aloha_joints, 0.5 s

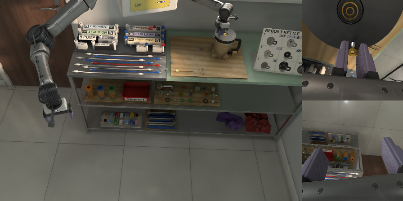R joints 33 62 -36 82 67 -87 8, 491 -539 365, 0 0 -100, 0 -100 0, 94. L joints -53 5 54 114 43 -82 42, -36 535 232, 0 0 -100, 100 -5 0, 17. Torso joints 693. Base. Camera 1278 -337 1456, -57 17 -80, 26 97 2
[-0.924, 0.088, 0.951, 1.988, 0.757, -1.428, 0.729, 0.18, 0.578, 1.088, -0.627, 1.428, 1.174, -1.522, 0.144, 1.00, 0.693, 0.000, 0.000, 0.000]

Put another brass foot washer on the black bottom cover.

[-0.912, 0.087, 0.938, 1.963, 0.744, -1.410, 0.721, 0.15, 0.578, 1.088, -0.627, 1.428, 1.174, -1.522, 0.145, 1.00, 0.693, 0.000, 0.000, 0.000]
